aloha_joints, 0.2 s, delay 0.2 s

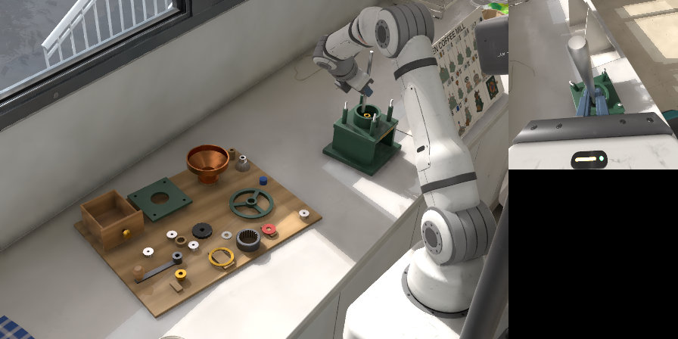R joints 27 42 89 -56 52 -67, 564 -417 222, -14 -66 -74, -98 21 -1, 9. Torso joints 536. Base. Camera -281 953 1233, 52 -57 -64, -73 -69 2
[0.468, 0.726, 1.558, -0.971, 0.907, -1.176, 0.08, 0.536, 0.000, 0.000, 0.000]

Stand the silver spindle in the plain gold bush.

[0.482, 0.737, 1.554, -0.981, 0.894, -1.176, 0.00, 0.536, 0.000, 0.000, 0.000]
